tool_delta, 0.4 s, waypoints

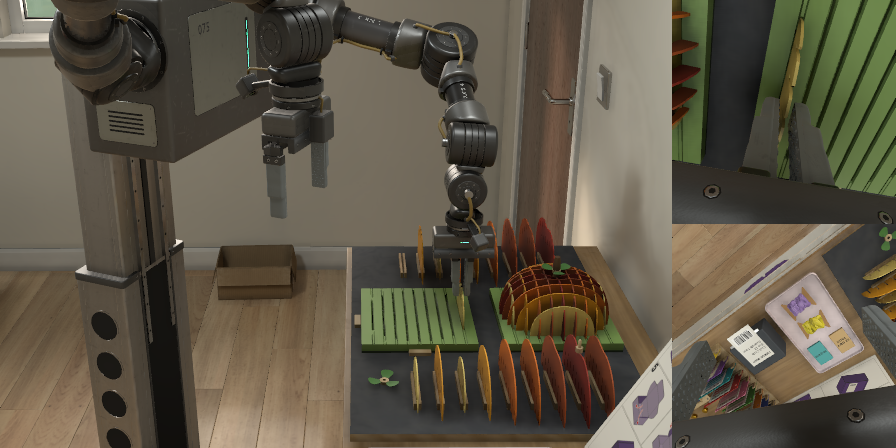R -55 439 1158, 0 100 0, 42 0 91, 110. L 225 800 1585, 0 100 1, -100 0 2, 9. Base. Camera 888, -1 39 92, 100 2 0

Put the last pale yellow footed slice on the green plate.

R499500500 L500500490500501499504 B500500500
